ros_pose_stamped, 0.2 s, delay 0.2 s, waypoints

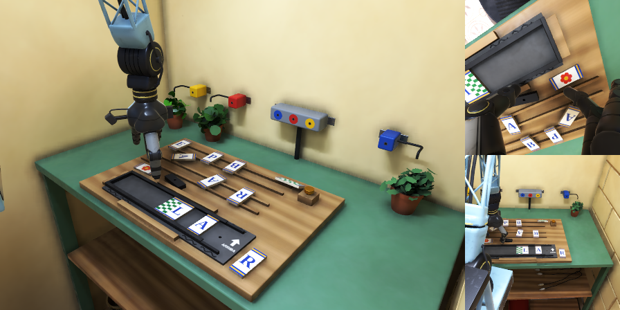R 506 107 895, 0 0 -100, 24 97 0, 84, tips 0 -55 176, 30 125 157, 0 52 178, -30 125 157. Camera 231 -704 1330, 49 75 -45, 84 -55 1
pose: {position: {x: 0.5061, y: 0.1069, z: 0.8952}, orientation: {x: 0.119, y: 0.993, z: 0.002, w: 0.001}}
gripper: {position: 0.0840}
thumb: {thumb_x: 0.0000, thumb_y: -0.0548, thumb_z: 0.1756}
index: {index_x: 0.0303, index_y: 0.1246, index_z: 0.1570}
middle: {middle_x: 0.0000, middle_y: 0.0525, middle_z: 0.1778}
ring: {ring_x: -0.0303, ring_y: 0.1245, ring_z: 0.1569}

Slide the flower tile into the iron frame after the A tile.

pose: {position: {x: 0.5035, y: 0.1612, z: 0.8892}, orientation: {x: -0.149, y: 0.989, z: -0.001, w: 0.000}}
gripper: {position: 0.0845}
thumb: {thumb_x: 0.0000, thumb_y: -0.0550, thumb_z: 0.1755}
index: {index_x: 0.0303, index_y: 0.1240, index_z: 0.1576}
middle: {middle_x: 0.0000, middle_y: 0.0529, middle_z: 0.1778}
ring: {ring_x: -0.0303, ring_y: 0.1242, ring_z: 0.1570}
